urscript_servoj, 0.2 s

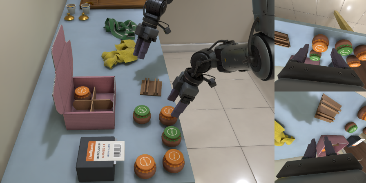R joints -12 33 -38 100 -26 -36 36, 292 -110 138, 26 41 -87, -62 77 18, 30. L joints -20 26 -71 92 52 -46 41, 127 125 82, 37 8 -92, -20 98 0, 76. Torso joints 748. Base. Camera 147 880 754, 12 -77 -63, -99 -16 1
servoj([-0.2008, 0.5820, -0.6607, 1.7472, -0.4514, -0.6205, 0.6279]) # right
rq_move(175) # right
servoj([-0.3426, 0.4497, -1.2450, 1.6078, 0.9070, -0.8040, 0.7165]) # left
rq_move(49) # left
set_torso([0.748])
set_base([0.000, 0.000, 0.0000])

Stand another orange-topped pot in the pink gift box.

servoj([-0.3358, 0.4359, -1.2266, 1.5626, 0.8607, -0.7859, 0.7526]) # left
set_base([0.000, 0.000, 0.0001])
